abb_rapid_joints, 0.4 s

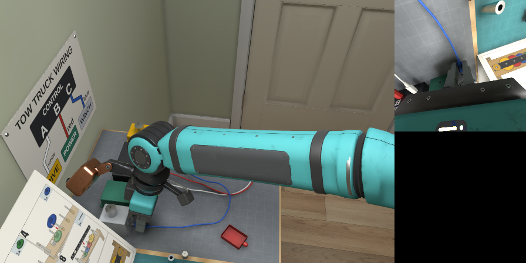R joints 42 10 102 17 62 -25, 622 -419 30, 25 13 -96, 38 90 22, 12. Camera 601 22 780, -17 -67 -73, -97 24 0
MoveAbsJ [41.5,10.1,102.5,17.0,62.4,-24.7], vmax, fine, tool0;
g_MoveTo 11.6;

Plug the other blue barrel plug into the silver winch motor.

MoveAbsJ [41.2,11.3,101.0,17.0,62.7,-24.3], vmax, fine, tool0;
g_MoveTo 0.0;
